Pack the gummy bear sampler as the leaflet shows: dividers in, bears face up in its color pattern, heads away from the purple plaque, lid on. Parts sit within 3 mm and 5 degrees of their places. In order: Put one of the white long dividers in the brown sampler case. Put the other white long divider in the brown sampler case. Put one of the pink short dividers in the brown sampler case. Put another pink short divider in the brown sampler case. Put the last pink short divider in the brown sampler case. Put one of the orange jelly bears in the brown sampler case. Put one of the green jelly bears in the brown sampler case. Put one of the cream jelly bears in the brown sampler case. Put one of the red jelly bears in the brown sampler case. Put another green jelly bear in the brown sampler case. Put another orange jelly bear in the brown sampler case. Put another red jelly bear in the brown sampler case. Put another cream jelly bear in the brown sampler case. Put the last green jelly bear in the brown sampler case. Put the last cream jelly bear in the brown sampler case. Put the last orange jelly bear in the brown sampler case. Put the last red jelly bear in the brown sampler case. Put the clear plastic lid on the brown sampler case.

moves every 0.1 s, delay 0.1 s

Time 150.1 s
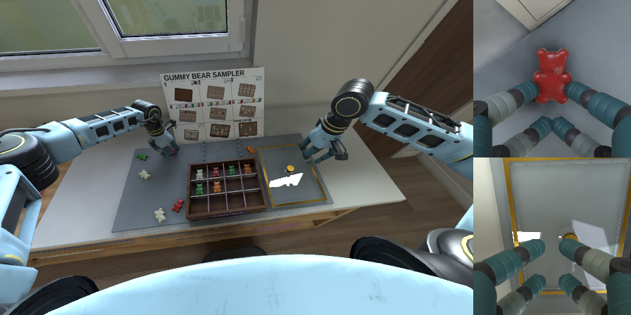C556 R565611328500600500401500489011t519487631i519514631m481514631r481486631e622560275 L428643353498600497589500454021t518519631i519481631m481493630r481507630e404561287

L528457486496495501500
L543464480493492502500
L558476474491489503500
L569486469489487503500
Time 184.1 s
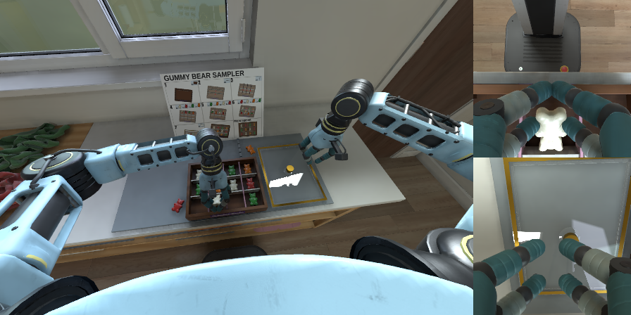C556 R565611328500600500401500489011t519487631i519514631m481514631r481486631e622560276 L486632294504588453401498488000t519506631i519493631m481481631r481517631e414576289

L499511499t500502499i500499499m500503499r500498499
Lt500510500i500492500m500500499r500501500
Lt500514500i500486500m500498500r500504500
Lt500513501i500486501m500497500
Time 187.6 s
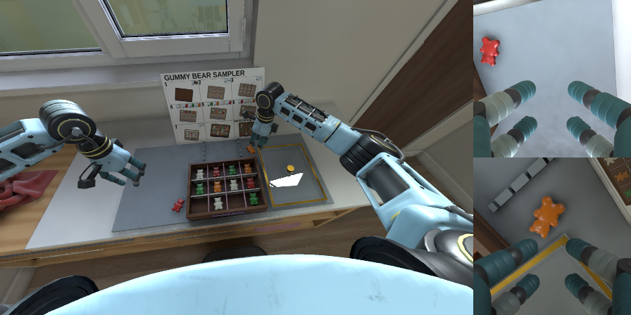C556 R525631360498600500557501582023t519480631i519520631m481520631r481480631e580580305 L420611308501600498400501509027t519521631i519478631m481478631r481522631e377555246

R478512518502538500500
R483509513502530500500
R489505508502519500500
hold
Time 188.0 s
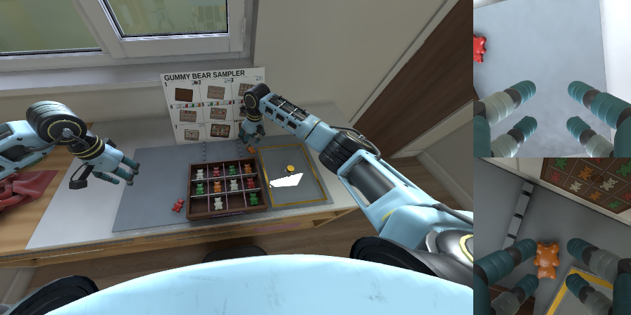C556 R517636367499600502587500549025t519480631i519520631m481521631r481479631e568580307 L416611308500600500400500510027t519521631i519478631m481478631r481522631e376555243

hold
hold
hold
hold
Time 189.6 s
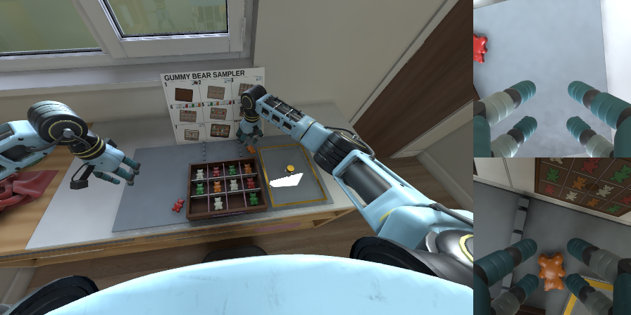C556 R516638368499600503592500540025t519480631i519521631m481521631r481479631e566581307 L417611308500600500400500510027t519521631i519478631m481478631r481522631e376555243

R501517498500502500500
R501512499t500504500i500495500m500494500r500505500
R501507499
R501505499t500504500i500495500m500499500r500502500
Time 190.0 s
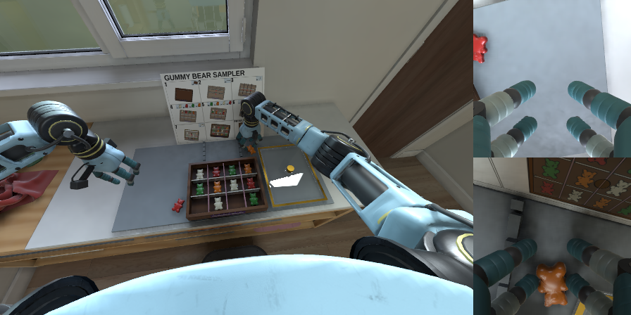C556 R516644368498600503592500538024t519480631i519520631m481520631r481480631e565583307 L417611308500600500400500510027t519521631i519478631m481478631r481522631e376555243

Rt500504500i500495500r500499500
Rt500504500i500495500
Rt500504500i500495500
Rt500504500i500495500
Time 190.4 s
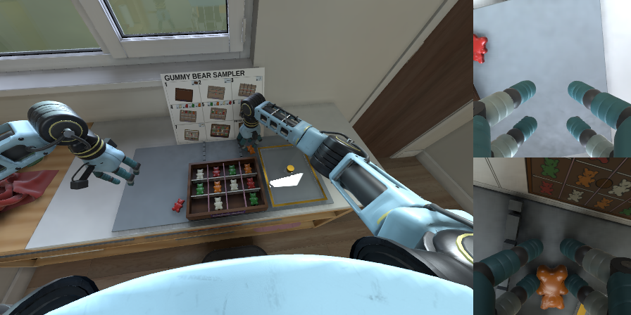C556 R516644368499600503593500538012t519486631i519514631m481519631r481480631e564583307 L417611308500600500400500510027t519521631i519478631m481478631r481522631e376555244

Rt500504500i500495500
Rt500504500i500495500
Rt500504500i500495500
Rt500504500i500496500
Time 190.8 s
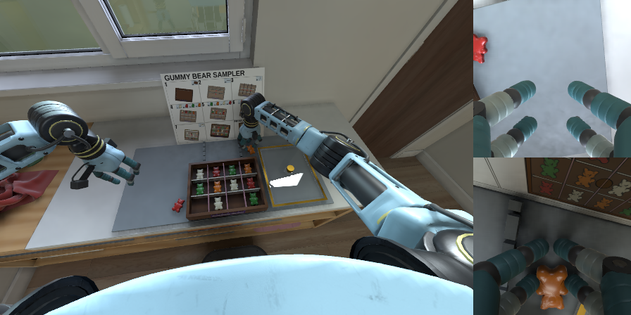C556 R516644368499600503593500538002t519490631i519508631m481519631r481480631e564583307 L417611308500600500400500510027t519521631i519478631m481478631r481522631e376555244

Ri500499500r500501500
Rt500501499i500496498m500495499r500504499
Rt500501499
Rt500502499i500495498m500494499r500505499
Rr500505499
R500500499
R500492498
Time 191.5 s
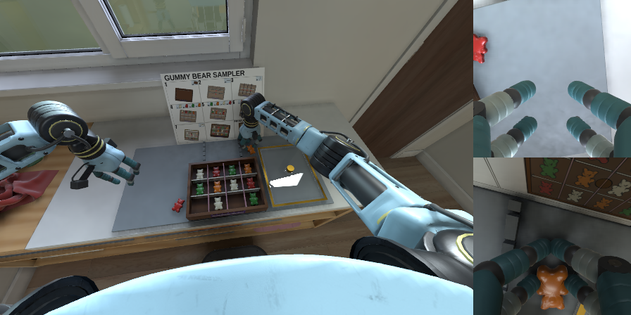C556 R516644368499600503593500538000t519492631i519506631m481519631r481481631e564583307 L417611308500600500400500510027t519521631i519478631m481478631r481522631e376555244

R500480498500498501500
R500465495500494501500
R500455490500487500500e514486505
R498457481500475500500e518487504
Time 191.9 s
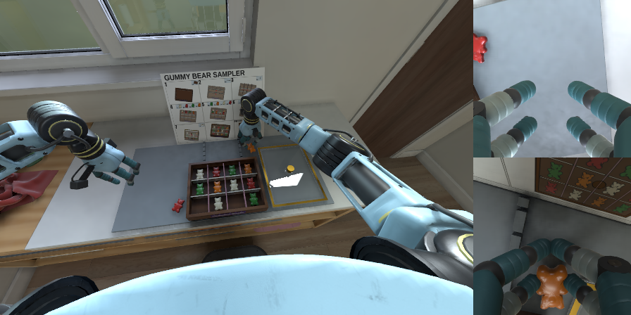C556 R516638367498600503591500541000t519493631i519506631m481518631r481481631e566582307 L417611308500600500400500510027t519521631i519478631m481478631r481522631e376555243

R497466473500462500500
R495479467499452500500
R495489463499447500500
R495496461499444499500
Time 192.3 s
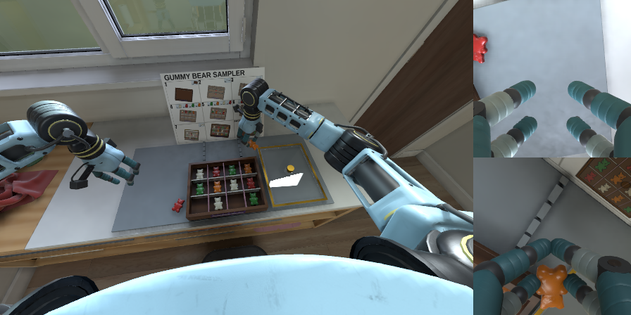C556 R514628361497600503574500568000t519493631i519506631m481518631r481481631e572579308 L417610308500600500400500510027t519521631i519478631m481478631r481522631e376555243

R494498460499443500500
R494500459499442500500
R494500459499442500500e512498497
R494500459499441500500e511496498
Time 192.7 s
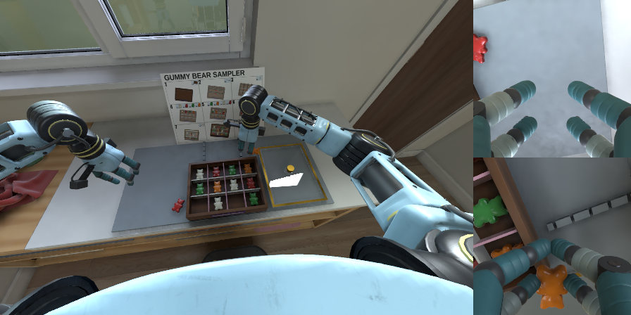C556 R512627349496600502522499598000t519493631i519506631m481518631r481481631e578580306 L417610308500600500400500510027t519521631i519478631m481478631r481522631e376555243

R494500459499441500500
R494500460499441500500
R493500460499442500500
R493500460499442499500
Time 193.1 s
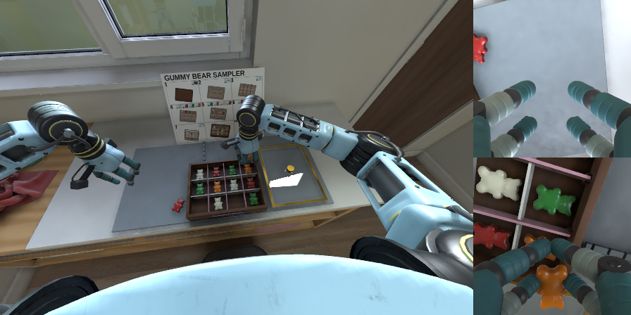C556 R510627335497600499453499588000t519493631i519506631m481518631r481481631e581579305 L417611308500600500400500510027t519521631i519478631m481478631r481522631e376555243

R493500460499442499500
R494500460499442500500
R494500459499442500500
R493500456495444501500
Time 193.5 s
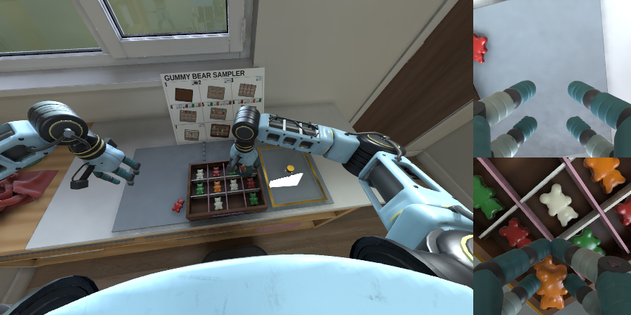C556 R508628325498600498414500551000t519493631i519506631m481518631r481481631e582579305 L417611308500600500400500510027t519521631i519478631m481478631r481522631e376555244

R492500452490448501500e491498504
R491500448478462501500
R490500446468477500500
R491500453466489498500
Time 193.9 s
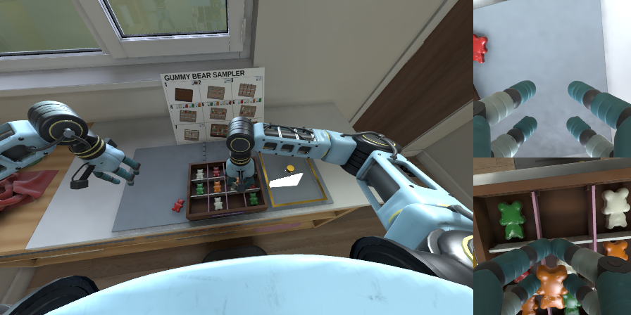C556 R505628308502599484400501493000t519493631i519506631m481518631r481481631e580579306 L417611308500600500400500510027t519521631i519478631m481478631r481522631e376555244

R493500464471496498500
R496499477481499498500
R499499488489500499500
R500499494
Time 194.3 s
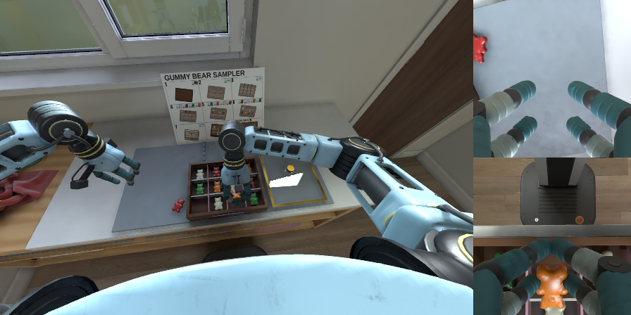C556 R503628297506590457401500487000t519493631i519506631m481518631r481481631e575583305 L417611308500600500400500510027t519521631i519478631m481478631r481522631e376555244

hold
hold
hold
R501506500
R501513500
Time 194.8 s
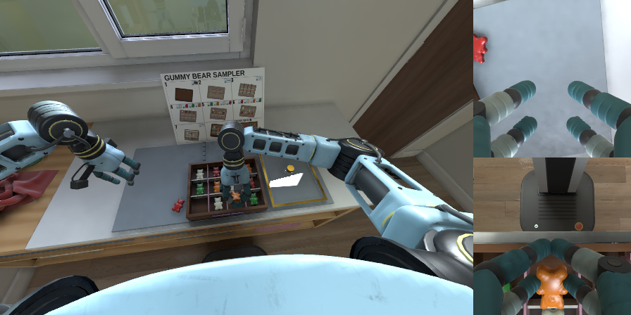C556 R503627296506589454401500487000t519493631i519506631m481518631r481481631e574583305 L417611308500600500400500510027t519521631i519478631m481478631r481522631e376555244

R501518500
R501519499
R500519499500500500500
R501517499
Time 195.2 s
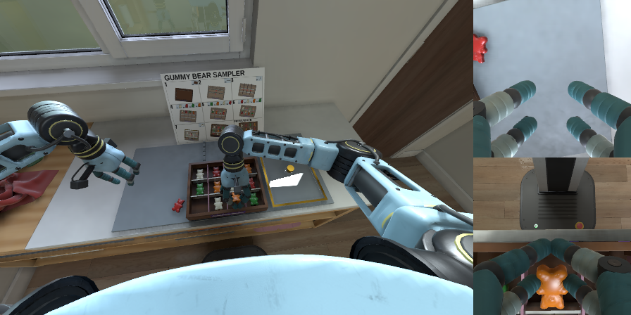C556 R503631296506589454401500487000t519493631i519506631m481518631r481481631e574585304 L417611308500600500400500510027t519521631i519478631m481478631r481522631e376555244

R501512499t500498500i500501499m500498499r500503499
Rt500491500i500509500m500501499r500499500
Rt500487500i500515500m500503500r500497500
Rt500487501i500516501m500503500
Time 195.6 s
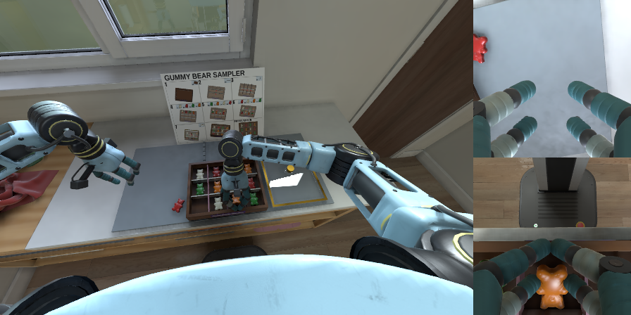C556 R502636296506589454401500487000t519491631i519507630m481518631r481481631e574586304 L417611308500600500400500510027t519521631i519478631m481478631r481522631e376555244

Rt500489501i500515501m500503500
Rt500491501i500512501m500502500
Ri500510500
Rt500494500
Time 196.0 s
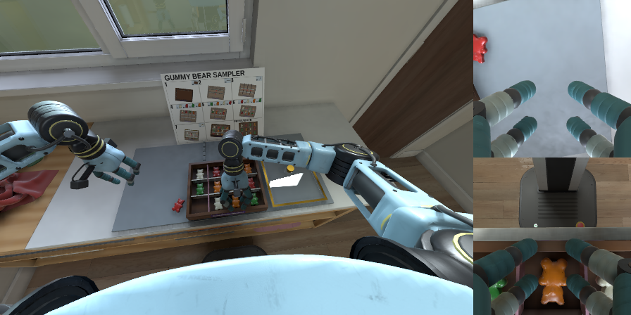C556 R502636296506589454401500487023t519480631i519519630m481521631r481479631e574586304 L417611308500600500400500510027t519521631i519478631m481478631r481522631e376555244

Rt500498500i500503500m500499500r500501500
Rt500502500i500495500m500496499r500504499
Rt500504500i500494500
hold
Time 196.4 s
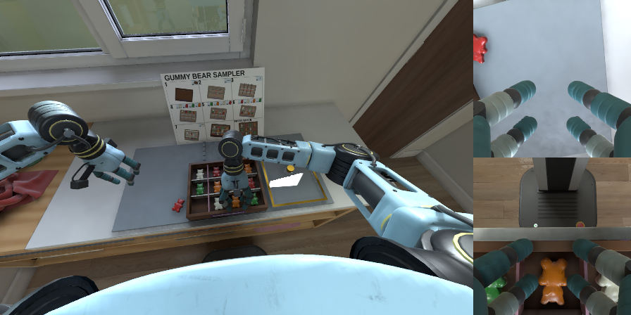C556 R502636296506589454401500487033t519476631i519525630m481521631r481479631e574586304 L417611308500600500400500510027t519521631i519478631m481478631r481522631e376555244

hold
hold
R501492500 L505503497499507500500
R501481500i500498500 L511508494497515500500t500501500i500499500r500501500
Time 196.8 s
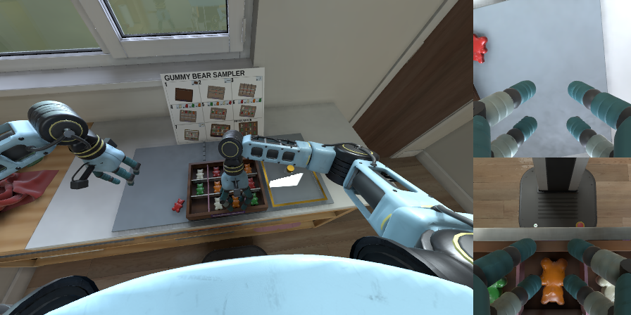C556 R502636296506589454401500487026t519479631i519521630m481518630r481482630e574586304 L417611308500600500400500510027t519521631i519478631m481478631r481522631e376555244

R503466500501500500500t500499501i500501501m500503501r500496501e502483509 L519516490495527501500
R506454501e506472513 L525522487493537503500t500502500m500499500
R515447506503500500500m500503501r500497501e515460514 L531528484492547504500r500501500e507509528
R525446511505500500500e524456511 L534531482492552505500t500502500i500499500m500498500r500502500
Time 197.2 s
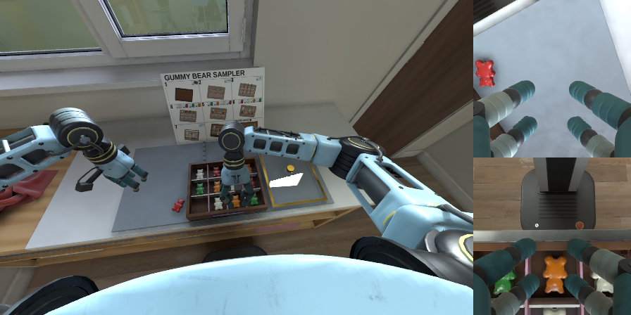C556 R503628296506589455401500487026t519479631i519520631m481520631r481480631e575582306 L421615306498600496405500533029t519522631i519477631m481478631r481522631e377556247

R540454517508500501500e537461502 L536533481492555507500
R552465523510500501500e549468492 L537533480493556508500i500498500m500498500
R563478528512500502500 L536532481495554508500t500501500
R569488531514499502500 L534529482496550508500r500501500
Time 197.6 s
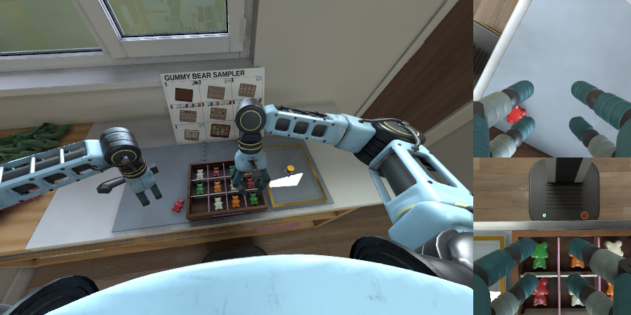C556 R515612303505593463401500487027t519478632i519521631m481521631r481479631e585570307 L433627300485599491445500584032t519524631i519476631m481476631r481524631e381561257

R573494533515499501500 L528524485497540507500
R574497534516500501500 L521517488499530505500
R574498534516500501500 L513510492500519503500
R573499533516500501500
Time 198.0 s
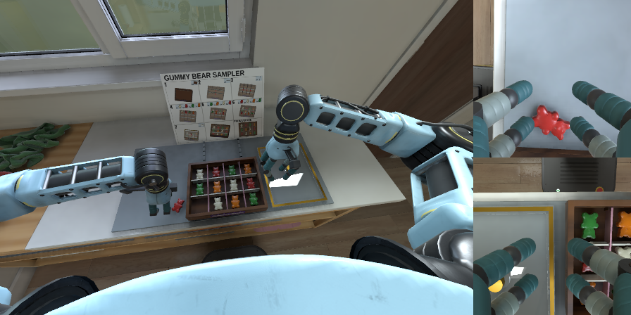C556 R537611314502598479401499487027t519478632i519521631m481521631r481479631e604564298 L441634296475597496485500599033t519525631i519475632m481475631r481525631e386566266

R570499531515500501500
R564500529514500500500
R552499523511500500500
R539499517509500500500
